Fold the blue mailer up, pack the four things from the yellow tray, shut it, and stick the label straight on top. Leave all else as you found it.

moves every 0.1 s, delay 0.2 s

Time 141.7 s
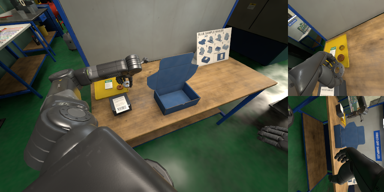C550 R626610278533582547417500556057t515511625i521583626m504583625r488583622l472586609e615592173 L473618373500600501570501428051t515485624i521419625m504419625r488425622l473423609e415576335 E539549

L540498459499507500500e537475522
L541498463500507500500e543479521
L543499468500507500500e549482519
L545499477499507500500e552481516
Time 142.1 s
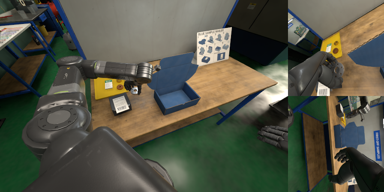C550 R626609278533582547417500556057t515511625i521583626m504583625r488583622l472586609e615591173 L486618359500600500563500423051t515485624i521419625m504419625r488425622l473423609e426566343 E539549

L547498485499507499500e552476512
L550499495499507499500t502477496e553471508
L551499503500506500500e553470504
L553499511500505500500e552475500
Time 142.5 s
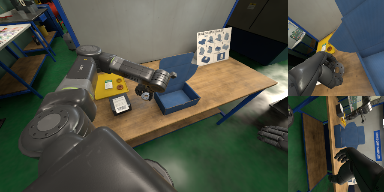C550 R625610278532582547417500556057t515511625i521583626m504583625r488583622l472586609e614592173 L505618347500600500555500416051t515485624i521419625m504419625r488425622l473423609e446558349 E539549

L554498516500505500500e548485497
L554499519500506499500
L555499519500506499500
L555499519500506499500
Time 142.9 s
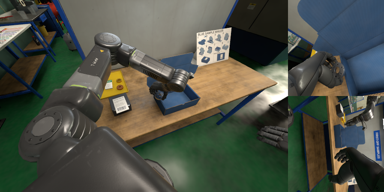C550 R625610278532582547417500556057t515511625i521583626m504583625r488583622l472586609e614592173 L525618350499600500549500413051t515485624i521419625m504419625r488425622l473423609e466549349 E539549

L554499519500505499500
L554499520501506499500e545503486
L553499519501506499500
L552501519501506499500
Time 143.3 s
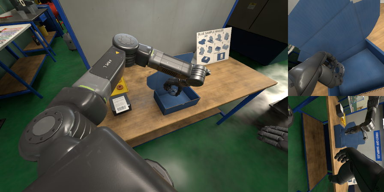C550 R625610278532582547417500556057t515511625i521583626m504583625r488583622l472586609e614592173 L547618358499600499542500409051t515485624i521419625m504419625r488425622l473423609e483550346 E539549

L546508516500504499500
L531524512500503500500
L514541506
L502554502
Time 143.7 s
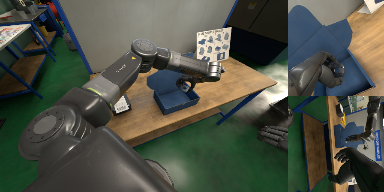C550 R625610278532582547417500556057t515511625i521583626m504583625r488583622l472586609e614592173 L568620365500600500535500406051t515485624i521419625m504419625r488425622l473423609e499553339 E539549

L498554501
L497542500
L498526500
L499511499
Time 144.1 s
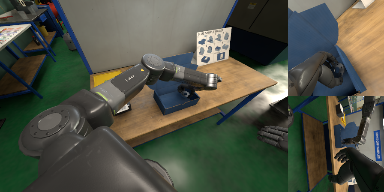C550 R625610278532582547417500556057t515511625i521583626m504583625r488583622l472586609e614592173 L572635366499600499534500406051t515485624i521419625m504419625r488425622l473423609e505565334 E539549

hold
hold
L498499500
hold
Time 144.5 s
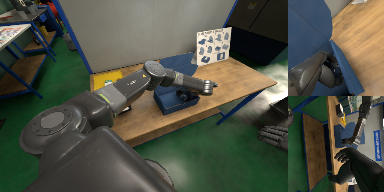C550 R625610278532582547417500556057t515511625i521583626m504583625r488583622l472586609e614592173 L572645366499600500534500406051t515485624i521419625m504419625r488425622l473423609e506570333 E539549

Lt502477495i499514498
L498499500
L497500501
Lt502476495i499515498
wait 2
L498499500t501482497i499511499m500506499
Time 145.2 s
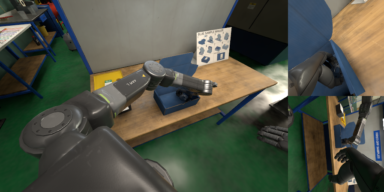C550 R625610278532582547417500556057t515511625i521583626m504583625r488583622l472586609e614592173 L571645367500600500534500406051t516485624i521419625m504419625r488425622l473423609e506570333 E539549

L498498500t500494500i500504500m500502500
Lt500501500i500499500m500499500r500499500l500499500
L499493500t500501500i500499500m500499500r500498500l500498500
L499474499t500501500i500498500m500498500r500497500l500497500
L499452499t500502500i500498500m500498500r500497500l500497500e495471508
L497440499t500507500i500495500m500494500r500492500l500492500e491463510
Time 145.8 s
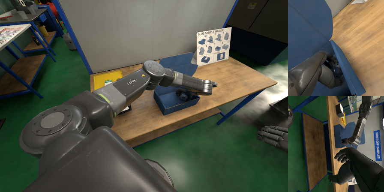C550 R625610278532582547417500556057t515511625i521583626m504583625r488583622l472586609e614592173 L571645367499600500534500406055t516487625i521417625m504418625r488425622l473423609e505570333 E539549

L493443498t500512500i500490500m500489500r500486500l500488499e489465509
L479459493t500513500i500488500m500488500r500484500l500487498
L463476487i500493500m500493500r500488499
L449491482l500495498
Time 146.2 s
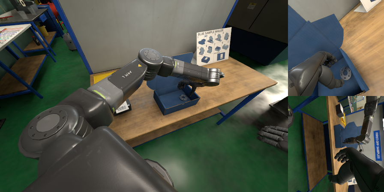C550 R625610278532582547417500556057t515511625i521583626m504583625r488583622l472586609e614592173 L570625366500600500534500406066t516493625i521412625m504411625r487416622l473413609e502558337 E539549

L443496480e450490520
L441498479
L440499479500500500500
L441498479
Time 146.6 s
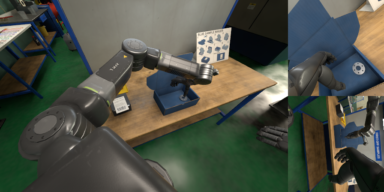C550 R625610278532582547417500556057t515511625i521583626m504583625r488583622l472586609e614592173 L554619360500600500534500406083t516502625i521405625m504404625r487404621l473406607e486552345 E539549

L440499479e450497507
L440499479e451496504
L441499479e452498501
L442500481499500501500e450500499
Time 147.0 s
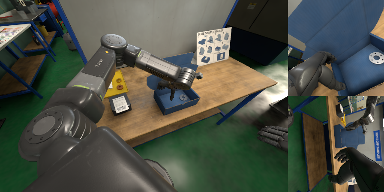C550 R625610278532582547417500556057t515511625i521583626m504583625r488583622l472586609e614592173 L532618353500600501534501406083t516502625i521405625m504404625r487404621l473406607e467551349 E539549

L443500485e447501496
L445500493e444502491
L448501501e443503487
L451502512
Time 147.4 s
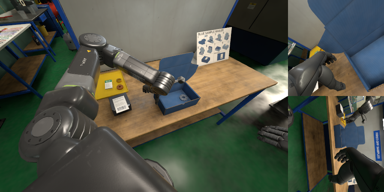C550 R625610278532582547417500556057t515511625i521583626m504583625r488583622l472586609e614592173 L509618346500600500533500406083t516502625i521405625m504404625r487404621l473406607e447550349 E539549

L454503521
L457503532
L459504539
L460504545
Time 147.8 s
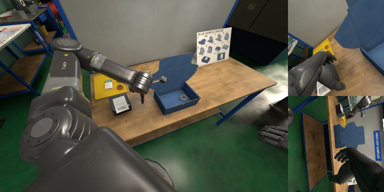C550 R626610278532582547417500556057t515511625i521583626m504583625r488583622l472586609e615592173 L490619349500600500533500406083t516502625i521405625m504404625r487404621l473406607e425552343 E539549

L461505547
L462504547
L462504548
L463504547
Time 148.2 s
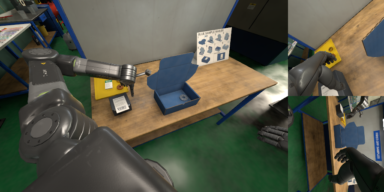C550 R626610278532582547417500556057t515511625i521583626m504583625r488583622l472586609e615592173 L475621366500600500533500406083t516502625i521405625m504404625r487404621l473406607e407555332 E539549

L463505547
L464507545
L468512540
L478527528
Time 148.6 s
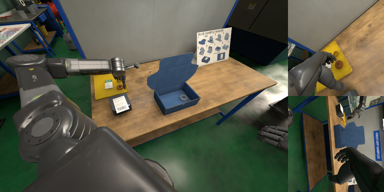C550 R626610278532582547417500556057t515511625i521583626m504583625r488583622l472586609e615592173 L460623384500600499533500406083t516502625i521405625m504404625r487404621l473406607e400557325 E539549

L489538515
L497531505
hold
hold
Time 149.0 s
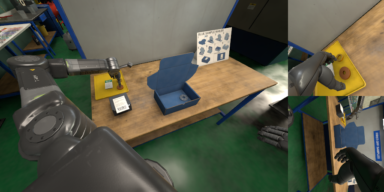C550 R626609278533582547417500556057t515511625i521583626m504583625r488583622l472586609e615592173 L451632396500600499533500406083t516502625i521405625m504404625r487404621l473406607e401557326 E539549

hold
L501499499
hold
hold
